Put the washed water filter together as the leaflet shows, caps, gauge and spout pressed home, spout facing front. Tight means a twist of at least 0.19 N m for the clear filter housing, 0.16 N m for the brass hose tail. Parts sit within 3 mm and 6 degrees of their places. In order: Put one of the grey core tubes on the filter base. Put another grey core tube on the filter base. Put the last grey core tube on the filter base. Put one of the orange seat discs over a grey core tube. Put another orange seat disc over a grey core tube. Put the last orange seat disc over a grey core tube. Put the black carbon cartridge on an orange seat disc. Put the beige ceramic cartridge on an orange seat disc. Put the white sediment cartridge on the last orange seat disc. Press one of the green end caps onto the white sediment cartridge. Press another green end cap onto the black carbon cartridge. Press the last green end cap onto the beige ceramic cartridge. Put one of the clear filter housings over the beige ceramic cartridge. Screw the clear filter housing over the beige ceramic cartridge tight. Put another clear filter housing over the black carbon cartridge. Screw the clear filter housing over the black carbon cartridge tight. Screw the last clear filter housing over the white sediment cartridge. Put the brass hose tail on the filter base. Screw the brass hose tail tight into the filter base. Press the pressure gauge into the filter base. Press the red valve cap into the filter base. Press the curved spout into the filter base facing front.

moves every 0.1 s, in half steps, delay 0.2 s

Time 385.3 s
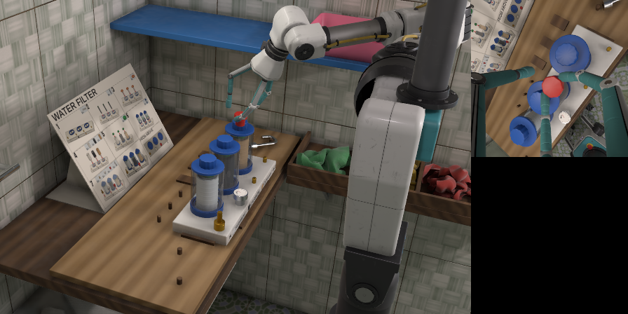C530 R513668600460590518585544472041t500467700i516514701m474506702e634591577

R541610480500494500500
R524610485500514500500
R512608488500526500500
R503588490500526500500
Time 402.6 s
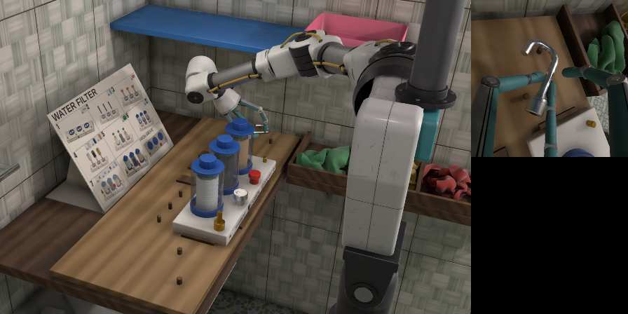C530 R523705650560576524540497408019t500486700i525515700m497505698e551616585

R407438416
R410442412
R412444408e443482474
R415446405e439478473
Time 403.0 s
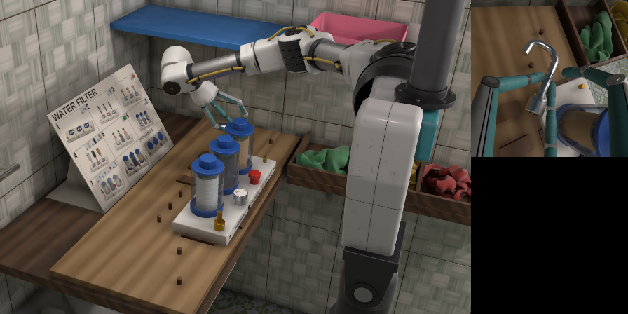C530 R506695637560576524540497408019t500486700i525515700m497505698e543613583

R417446403e434466470
R418448399500500500500e432452466
R420450397500498500500e425442463
R423450394500496500500e427430457
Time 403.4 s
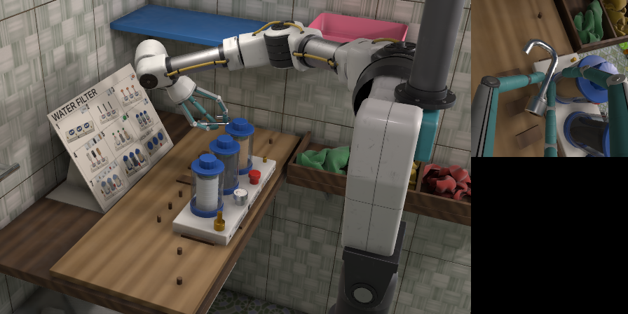C530 R491686621561576524540497408019t500486700i525515700m497505698e533608579

R425452392500492500500e430434453
R429452391498490500500e433432448
R431456389498488500500
R434458387500490500500e439460445
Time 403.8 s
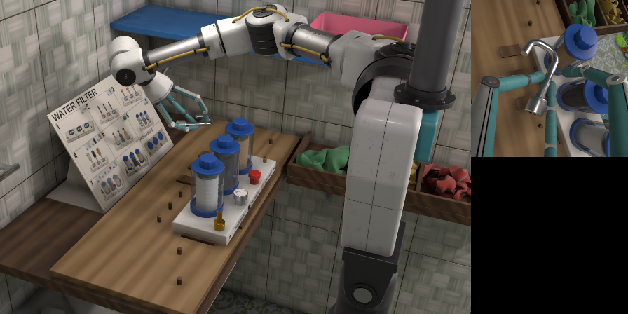C530 R478678604560576526543497410019t500486700i525515700m497505698e521596571

R434460383500488500500e440466439
R436462382500488500500e437464432
R437462380500488500500e442470429
R441466378500490500500e446484429
